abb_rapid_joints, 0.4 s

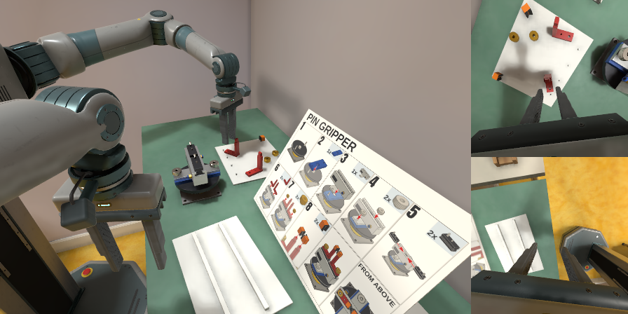R joints 105 48 -102 126 -82 84 -17, 486 -218 149, 0 0 -100, -100 -5 0, 64. L joints 104 51 -116 100 96 -74 13, 609 342 71, 0 0 -100, -54 -84 0, 33. Torso joints 672. Base. Camera 666 -472 519, -4 84 -55, 100 2 -3
T_ROB_R: MoveAbsJ [104.8,48.2,-101.5,126.0,-82.4,83.6,-16.7], vmax, fine, tool0;
T_ROB_R: g_MoveTo 63.9;
T_ROB_L: MoveAbsJ [103.6,51.0,-115.7,100.1,96.0,-73.7,13.4], vmax, fine, tool0;
T_ROB_L: g_MoveTo 33.4;
Set_torso [672.4];
Set_base [0.0,0.0,0.0];

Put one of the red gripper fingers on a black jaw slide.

T_ROB_R: MoveAbsJ [104.7,48.2,-101.6,126.1,-82.5,83.6,-16.6], vmax, fine, tool0;
T_ROB_L: MoveAbsJ [99.7,50.1,-118.1,99.1,93.0,-68.5,14.0], vmax, fine, tool0;
Set_base [0.0,-0.1,0.0];
